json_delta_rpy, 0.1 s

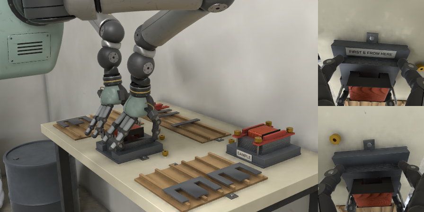R 357 -78 49, 0 15 -99, -100 0 -1, 99, tips 0 -59 145, 23 101 130, 0 57 146, -23 102 129. L 357 45 48, 1 -13 -99, 100 2 1, 99, tips 0 59 145, 23 -101 131, 0 -57 147, -23 -98 133. Base. Camera -221 -1081 470, 53 81 -27, 83 -55 -3

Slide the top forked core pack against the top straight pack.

{"right": {"position": {"x": -0.9, "y": -12.0, "z": 7.6}, "rotation": {"roll": 0.0, "pitch": 0.0, "yaw": -4.0}, "grip": 0.92, "thumb": {"thumb_x": 0.0, "thumb_y": -3.5, "thumb_z": 0.0}, "middle": {"middle_x": 0.0, "middle_y": 3.6, "middle_z": 0.0}}, "left": {"position": {"x": 4.0, "y": 7.7, "z": 2.2}, "grip": 0.94, "thumb": {"thumb_x": 0.0, "thumb_y": 2.7, "thumb_z": 0.9}, "middle": {"middle_x": 0.0, "middle_y": -1.9, "middle_z": 0.9}}}
